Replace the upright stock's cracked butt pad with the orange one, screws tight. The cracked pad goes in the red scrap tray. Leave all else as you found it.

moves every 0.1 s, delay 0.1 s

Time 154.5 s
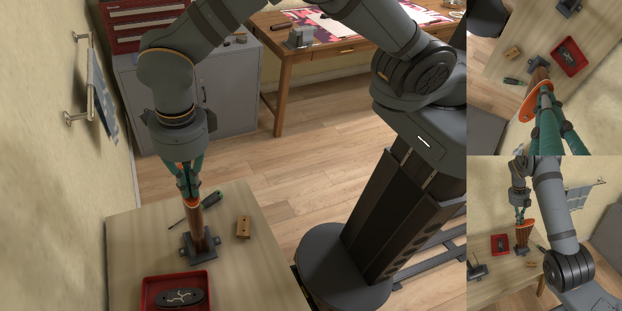C546 R475626343500600500508500400008e525523354

hold
R500500500500496500510
R500500500500475500506
R500499500499454500500
R500499500499444500500
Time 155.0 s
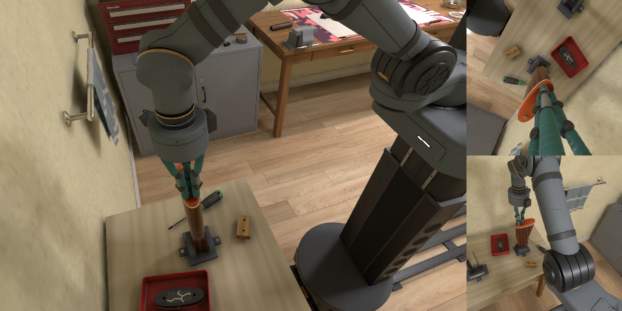C546 R475626343500600500532500405014e525523355

R500500500500442500500
R500500500500442500500
R500500500500442500500
R499500500499442500500
R499500500499442500500
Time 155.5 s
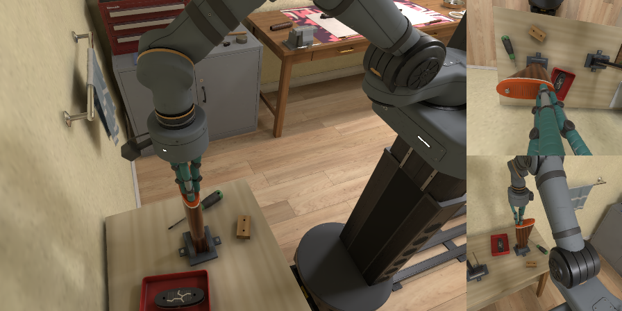C546 R475625343500600500599500484014e524522357

R500500500499442500500
R500500500500442500500
R500500500500442500500
R500500500499442500500
R500500500499442500500
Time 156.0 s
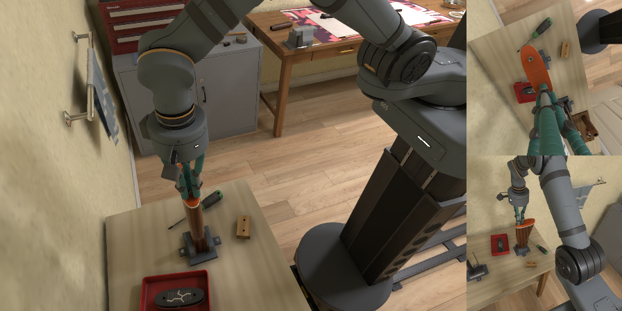C546 R475625343499600500560500580014e523522360

R500500501500442500500
R500500500500442500500
R500500500500442499500
R500500500500442499500
R500500500500442500500
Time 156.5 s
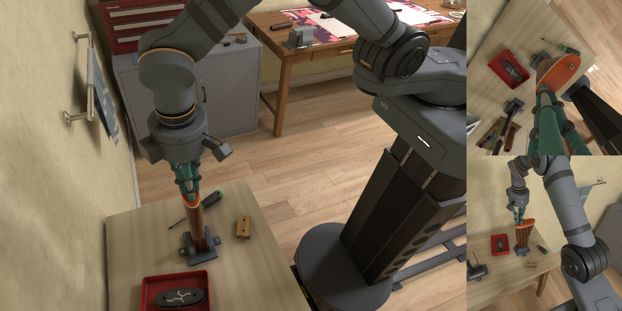C546 R475625343500600500456500590014e523523362

R500500500499442500500
R501500500499442499500
R500500500500442500500
R499500500500442500500
R500500500500442500500
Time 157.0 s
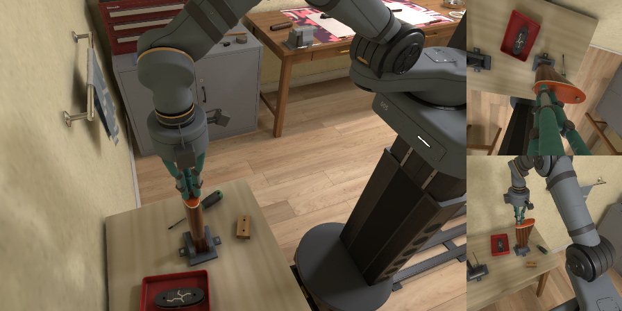C546 R475625343500600500400500503014e523524363

R500500500500442500500
R500500500500442500500
R500500501500442500500
R500500500500442500500
R500500500500447499486
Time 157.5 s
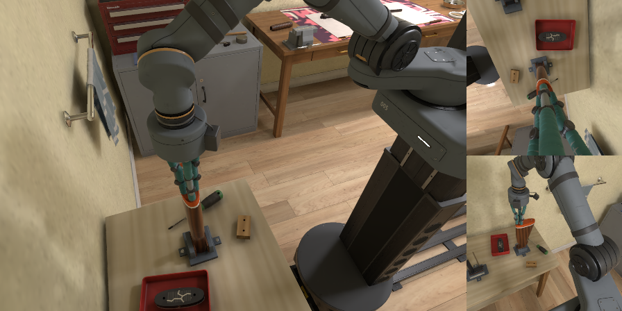C546 R475625343499600500451500413014e523525365

R500501500500467499500
R500501500499493500500
R500501500500524500500
R500501500500547500500
R500501500500556500500
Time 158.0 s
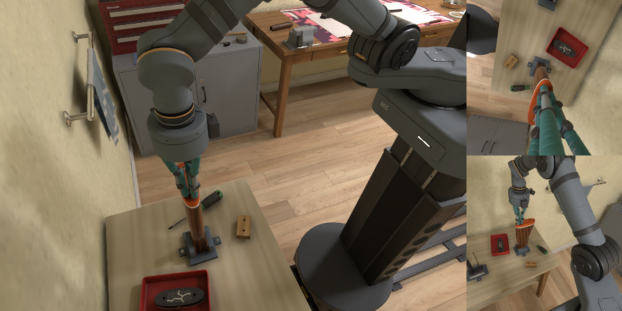C546 R475625343500600500465500406008e522525365

R500500500501558500500
R500500500501558500500
R500500500500558500500
R500500500500558500500
R500500500500558500500
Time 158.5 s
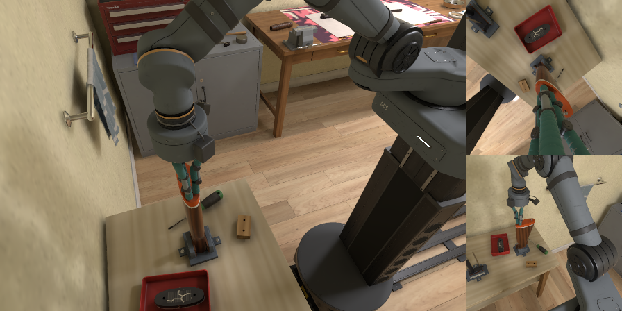C546 R475626343500600500401500488008e523524363

R500500500500558500500
R500500500500558500500
R500500500500558500500
R500500500500558500500
R500500500501558500500
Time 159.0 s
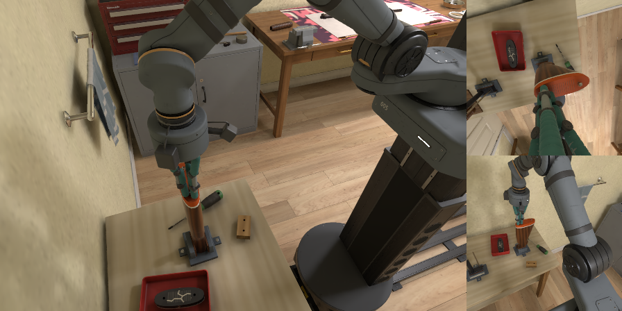C546 R475626343500600499443500582008e523523361

R500500500501558500500
R500500500500558500500
R500500500500557500500
R500500500500557500500
R500500500500558500500e500500499
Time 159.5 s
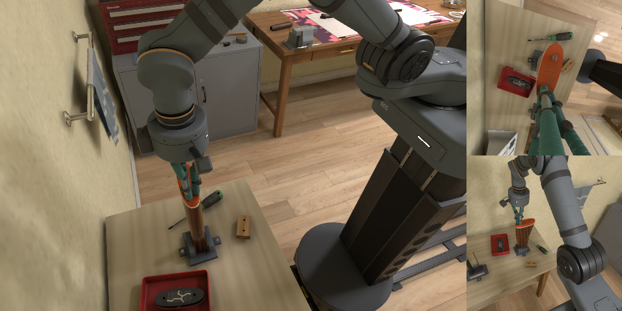C546 R475626343500600500546500589008e523522359

R500500500501558500500
R500500500501558500500
R500500500501558500500
R500500500500558500500
R500500500500558500500
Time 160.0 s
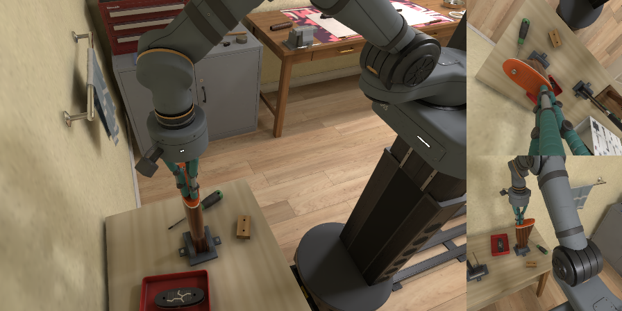C546 R475626343500600500600500500008e524523357

R500500500501558500500
R500500499501557500500
R500500499501557500500
R500500500501558500500
R500500500500554500500
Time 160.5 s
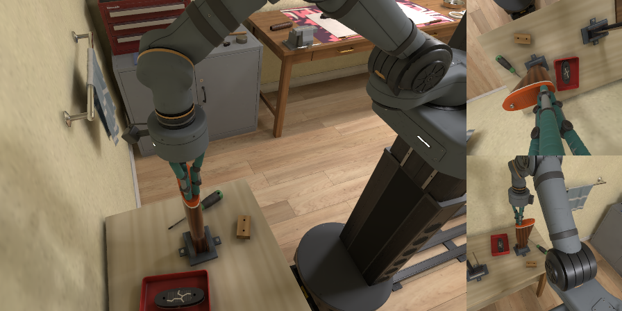C546 R475626343500600500547500412008e525523355

R500500500500534500500
hold
R500500499500502500500
hold
hold
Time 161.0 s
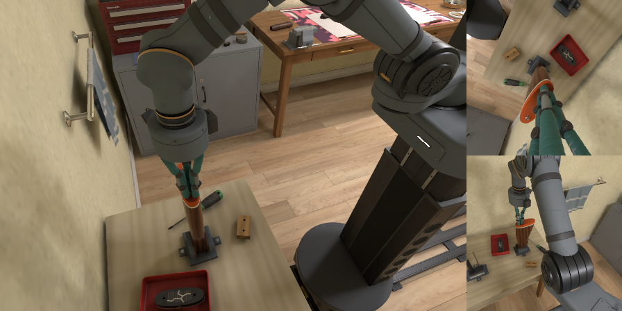C546 R475626343500600500507500400008e525524354

hold
hold
R500500500500476500510
R500499500500451500506
R500499500500442500500
R500500500500442500500
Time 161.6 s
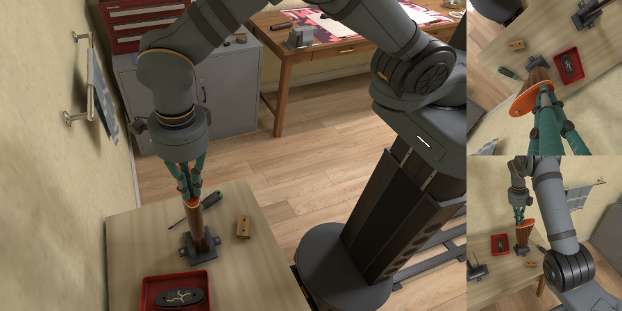C546 R475625343500600500560500420014e525523355

R500500500499442500500
R500500500499442500500
R499500501500442500500
R499500500500442500500
R500500500499442500500
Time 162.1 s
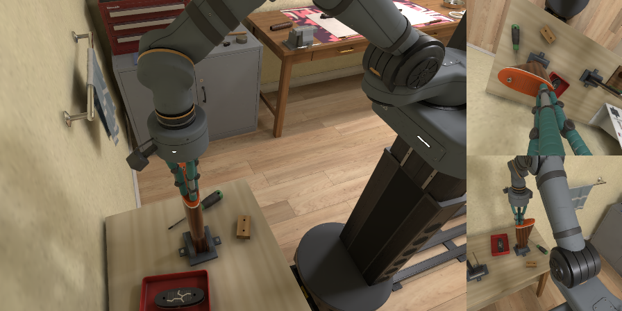C546 R475626343500600500599500517014e524522357

R500500500499442500500
R500500501500442500500
R500500500500442500500
R500500500500442499500
R500500500500442499500
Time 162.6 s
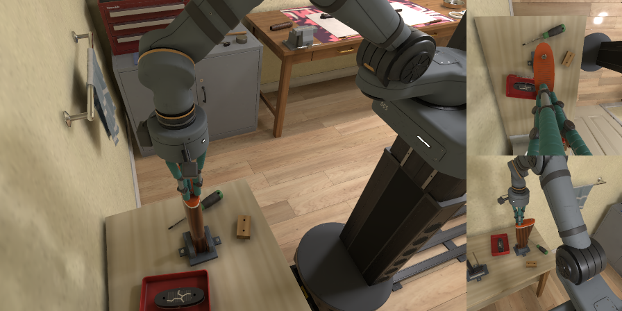C546 R475626343500600500531500595014e523523359

R500500500499442500500
R500500500499442500500
R500500500500442500500
R500500500500442500500
R500500500500442499500
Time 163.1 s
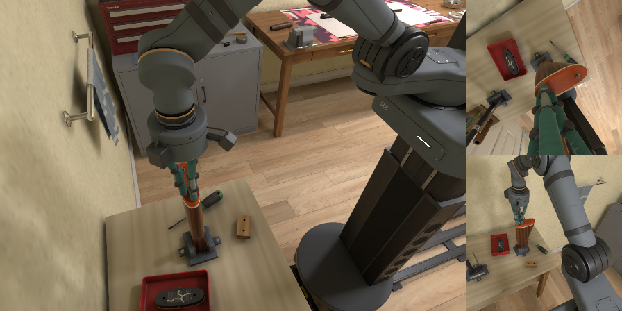C546 R475625343499600500430499571014e523523362

R500500500500443499500
R500501500499442500500
R500500501499442500500
R500500500500442500500
R500500500500442500500
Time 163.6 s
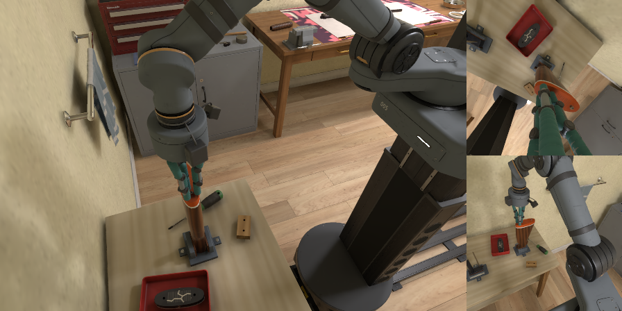C546 R475625343500600500404500471014e523524363

R500500500500442500500
R500500500500442500500
R500500500500442500500
R500500500500446500486
R500501500500467500500
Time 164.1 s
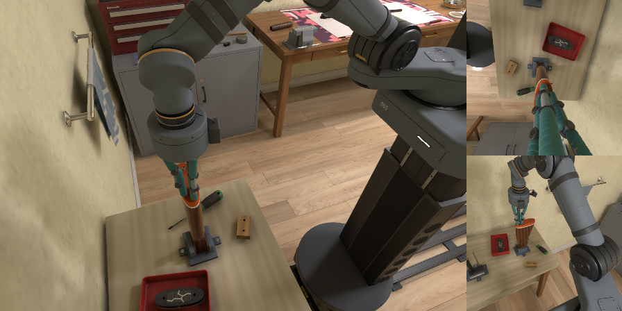C546 R475626343499600500480500402013e523525365

R500501500500494500500
R500501500500524500500
R500501500500546500500
R500501500500556500500
R500501500500558500500
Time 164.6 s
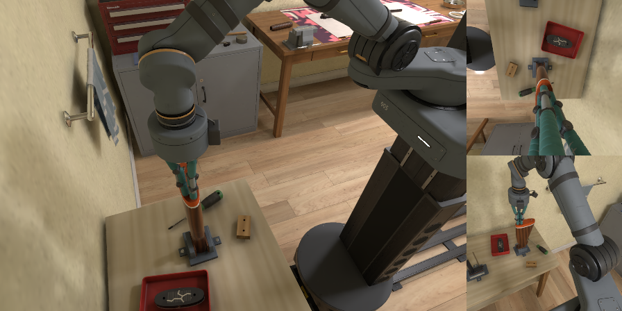C546 R475626343499600500437500422008e523524364

R500501500500558500500
R500501500500558500500
R500501500500558500500
R500500500500558500500
R500500500500558500500
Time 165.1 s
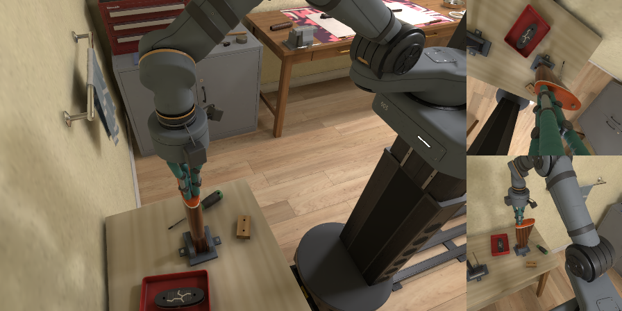C546 R475626343499600500402499520008e523523362

R500501500500558500500
R500500500500558500500e499501500
R500500500500558500500
R500500500500558500500
R500500500500558500500
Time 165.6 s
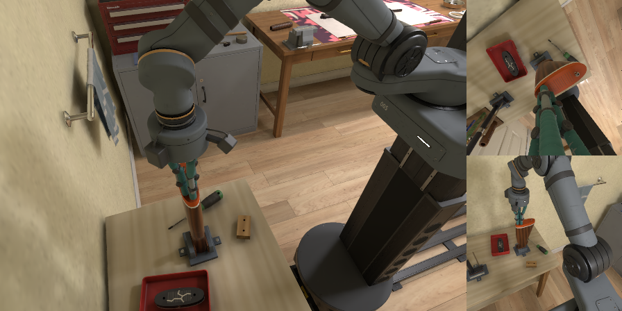C546 R475626343500600500472500596008e523523361

R500500500500558500500
R500500500500558500500
R500500500500558500500
R500500500501557500500
R500500500501557500500
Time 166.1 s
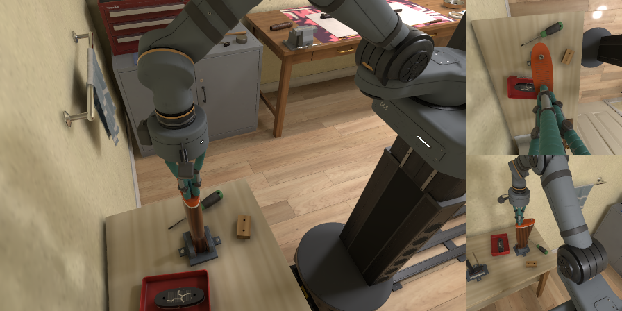C546 R475626343500600500572500569008e523523359

R500500500501558500500
R500500500500558500500
R500500500500558500500
R500500500501558500500
R500500499501558500500
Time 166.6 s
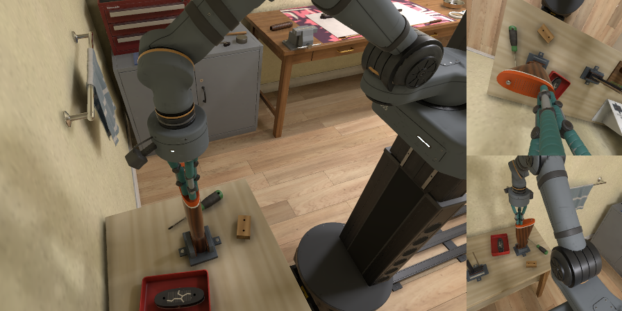C546 R475626343500600500595500468008e524523357

R500500499501558500500
R500500500500557500500
R500500500500557500500
R500500500500554500500
R500500499500534500500
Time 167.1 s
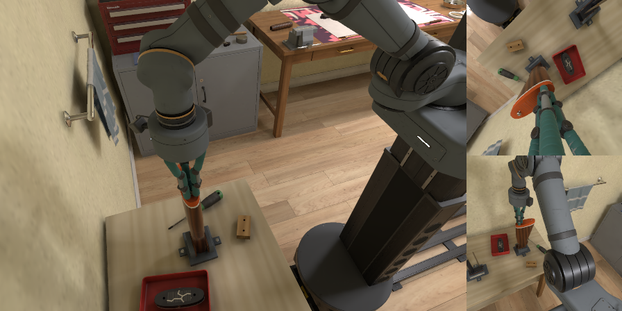C546 R475626343500600499518500402008e525523355

R500500499500512500500
hold
hold
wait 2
R500500500500476500510
R500499500500452500506
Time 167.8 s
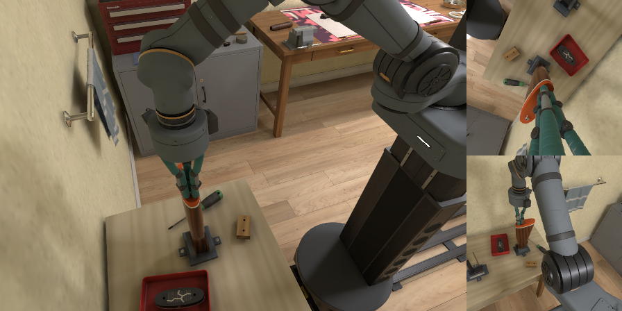C546 R475626343499600500512500401008e525523355

R499499500500443500500
R500500500500442500500
R500500500500442500500
R500500500499442500500
R500500501499442500500
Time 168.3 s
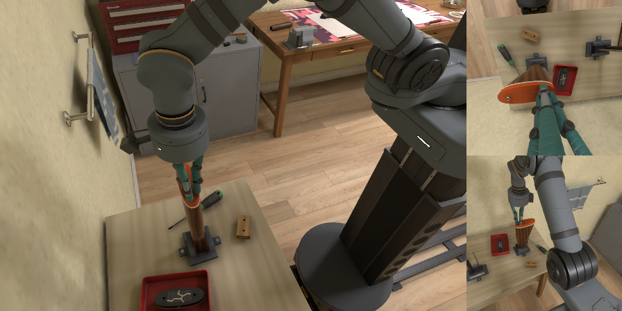C546 R475626343499600500593501463014e524523357

R500500501500442500500
R500500500500442500500
R500500499500442500500
R500500500499442500500
R500500501499442499500
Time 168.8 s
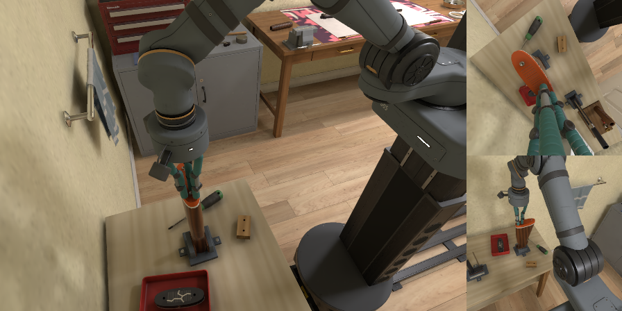C546 R475626343499600500576500565014e524522359

R500500501500442499500
R499500500500442500500
R500500499499442500500
R500500500499442500500
R500500501500442500500
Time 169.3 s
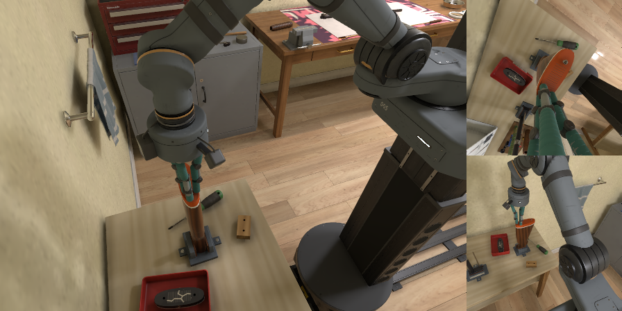C546 R475626343500600500477500597014e523523361

R500500500500442500500
R500500500500442499500
R500500500500442499500
R500500500499442500500
R500500500499442500500
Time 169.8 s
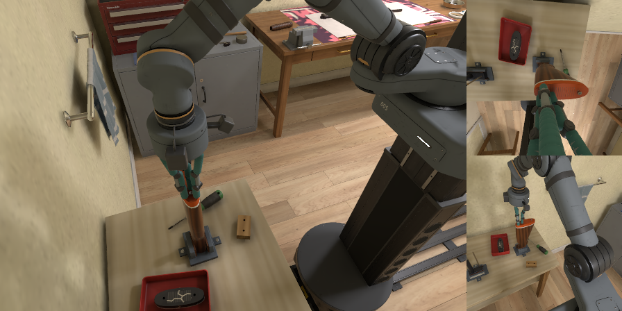C546 R475626343500600500403500524014e523524363

R500500500500442500500
R500500500500442500500
R500500500500442500500
R500500500500442500500
R500500501500442500500
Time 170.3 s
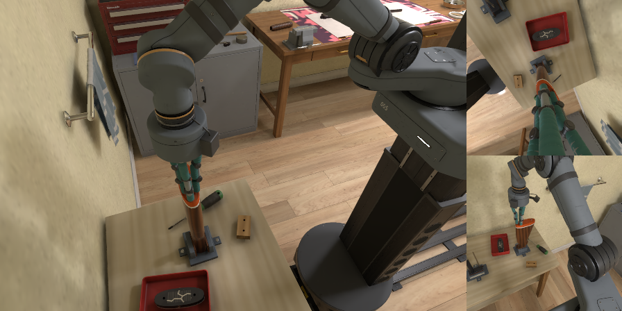C546 R475626343500600500434500425014e523525364

R500500500499446500486
R500501500499467500500
R500501500500494500500
R500501500501524500500
R500501500501547500500
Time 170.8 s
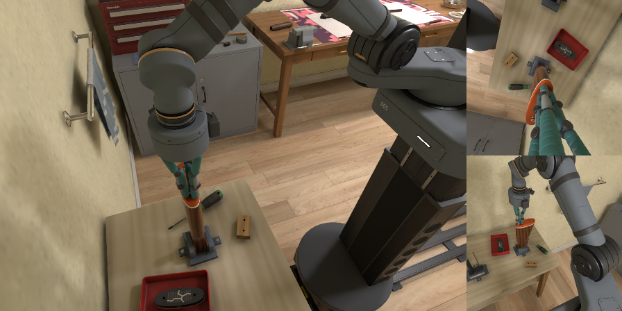C546 R475626343500600500482500402008e523525365

R500501500500556500500
R500501500500558500500
R500501500500558500500
R500501500500558500500
R500501500500558500500
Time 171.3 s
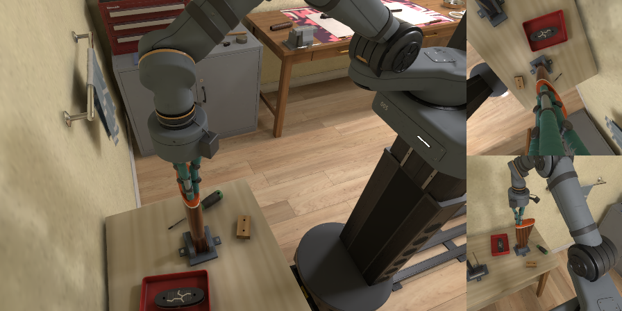C546 R475626343499600500406499466008e523524363

R500501500500558499500
R500500500500558499500
R500500500500558500500
R500500500500558500500
R500500500500558500500
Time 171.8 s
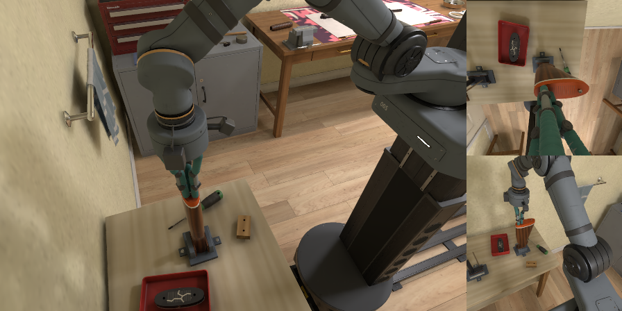C546 R475626343500600500427500568007e523523361

R500500500500558500500e500499500
R500500500500557500500
R500500500500557500500
R500500500501558500500
R500500500501558500500
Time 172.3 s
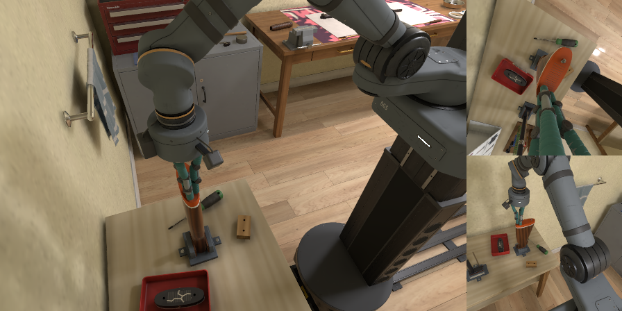C546 R475626343500600499526501597008e523523360

R500500500500558500500
R500500500500558500500
R500500500501558500500
R500500500501558500500
R500500500501558500500
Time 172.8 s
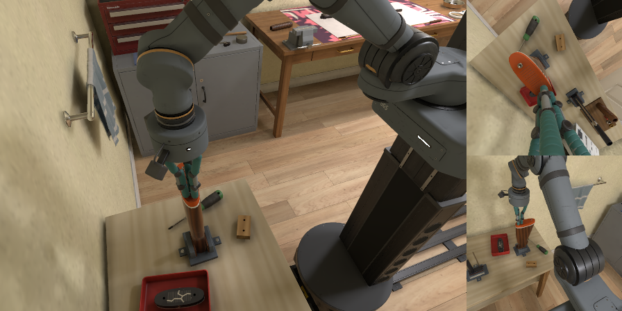C546 R475626343500600500598500522007e523523358

R500500500500558500500
R500500500501557501500
R500500500501557500500
R500500500501558500500
R500500500500558500500
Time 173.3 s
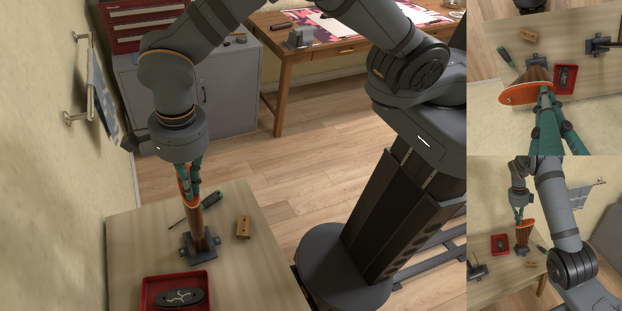C546 R475626343500600500565500424007e525523355

R500500500500554500500
R500500500500534500500
R500500499501512500500
hold
hold
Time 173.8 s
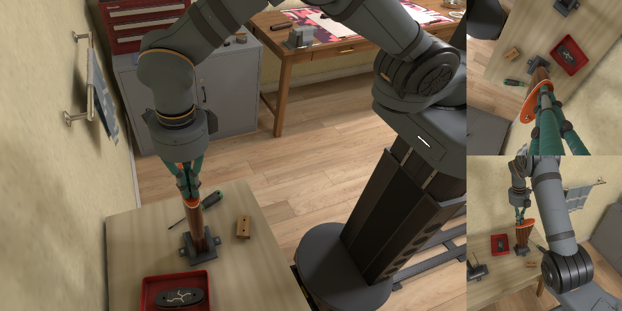C546 R475626343500600500507500400007e525524354

hold
hold
R500500500500500500510
hold
hold
hold
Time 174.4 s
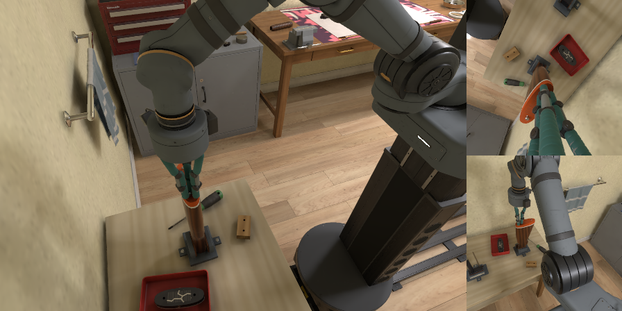C546 R475626343500600500508500400017e525524354

R500499500499496500500
R500497500499489500500
R499495500500479500500
R500495500500469500500
R500495501500461500500
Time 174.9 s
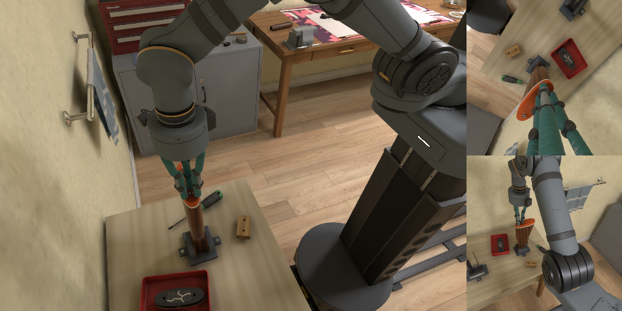C546 R475624343500600500530500405018e525522355

R499495503500453500500
R498496504500449500500
R498497505500448500500
R498498506499447500500
R498498506499447500500
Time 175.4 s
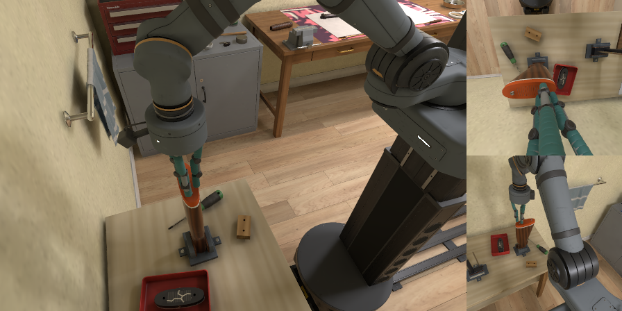C546 R474622345499600500594501465018e525521358

R498498507500448500500
R498499506500448500500
R498499506500447499500
R498499506500447499500
R498499507499447500500
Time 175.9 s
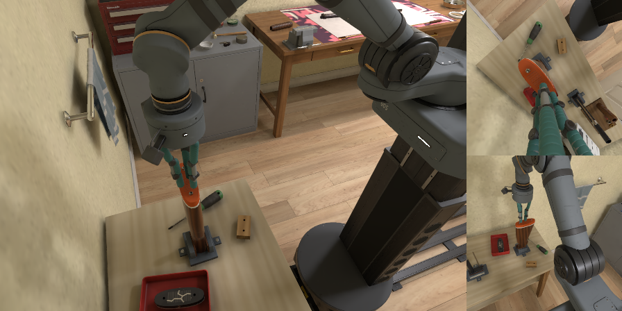C546 R473621348500600500581500559018e523521362

R498500507499447500500
R498499507499448500500
R497499506500448500500
R497500506500447500500
R498500506500447500500
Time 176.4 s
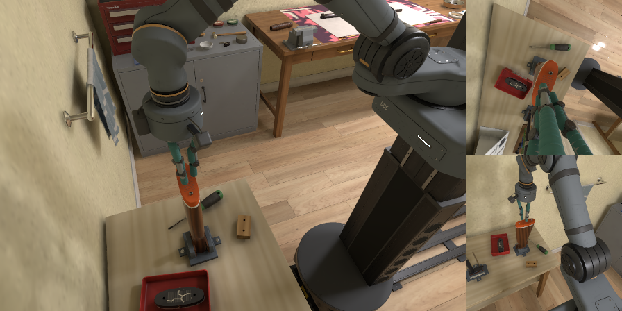C546 R472621352500600500495500600018e522521367

R498500506499448500500
R498500506499448500500
R498500507500447500500
R498500507500447500500
R498500506500448499500
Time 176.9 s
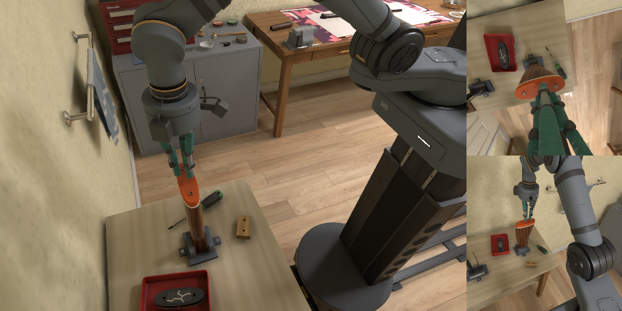C546 R471621355499600500413500550018e522522371

R498500506500448500500
R497501506500447500500
R498501506500447500500
R498501506500449500500
R498501506499451500500
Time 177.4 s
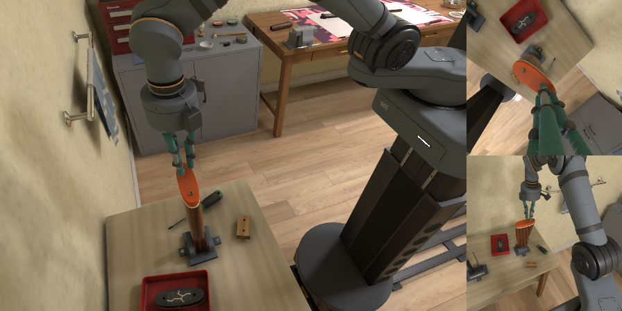C546 R470621358500600500410500456018e521523374

R498502505499456500500
R499502504500464500500
R499502502500473500500
R499501501500482500500
R500501501500490500500
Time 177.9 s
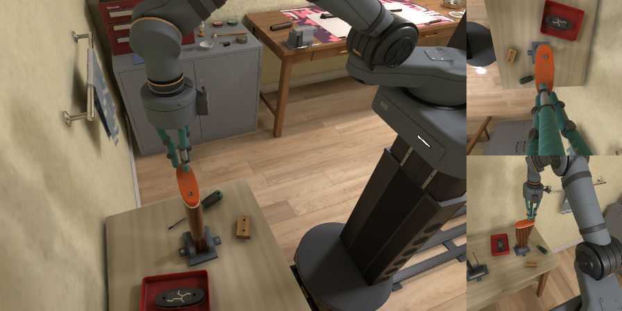C546 R469622361500600500458500409018e520524376

hold
R500500500
hold
hold
R500502500
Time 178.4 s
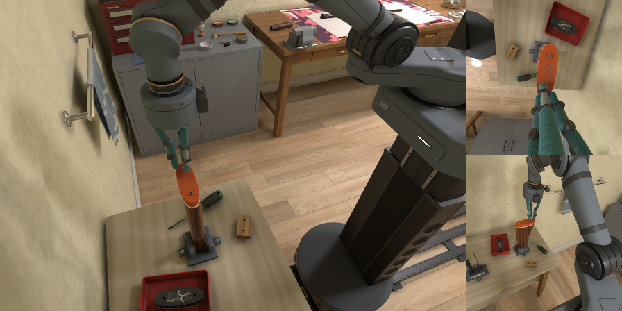C546 R469622361500600500463500407018e520524376

R500505501500500500496
R500506501
R500505500
R500504500
R500503500500500500486
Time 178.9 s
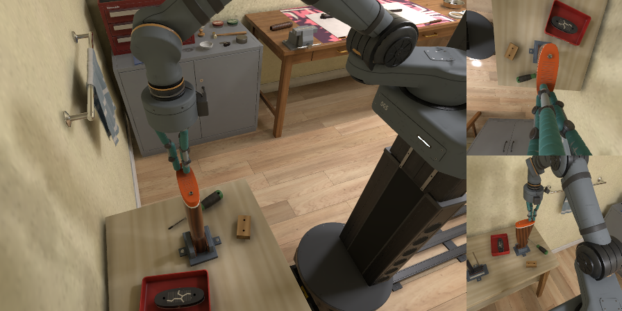C546 R469625361500600500463500407014e519525376

R499501500500501500500
R499501500500506500500
R500501500500525500500
R500501500500545500500
R500500500501555500500
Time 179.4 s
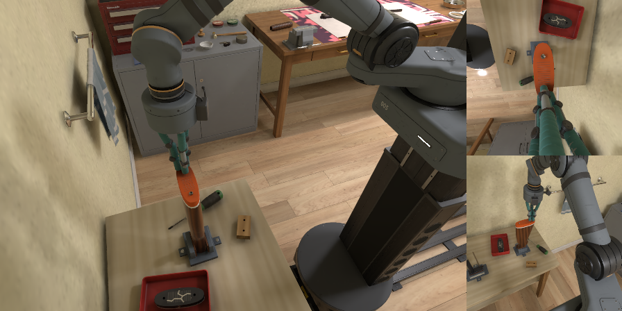C546 R469625361500600499433499426008e519525376

R500500500501557500500
R500500500500557500500
R500500500500557500500
R500500500500557500500
R500500500500556500500
